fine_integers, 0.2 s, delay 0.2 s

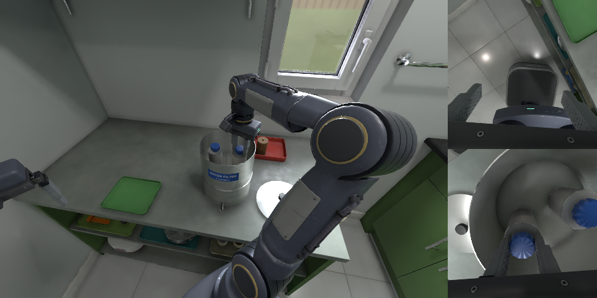R 337 -416 233, 0 0 -100, 97 24 0, 33. L 429 121 312, 0 0 -100, 0 -100 0, 110. Base. Head -43 42. Camera 33 -57 653, 55 -50 -67, -68 -74 0
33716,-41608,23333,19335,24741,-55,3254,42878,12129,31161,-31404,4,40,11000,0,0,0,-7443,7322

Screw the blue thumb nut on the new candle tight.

33717,-41596,23149,28284,13710,-67,2193,42871,12127,31163,-31410,3,23,11000,11,-12,6,-7434,7321
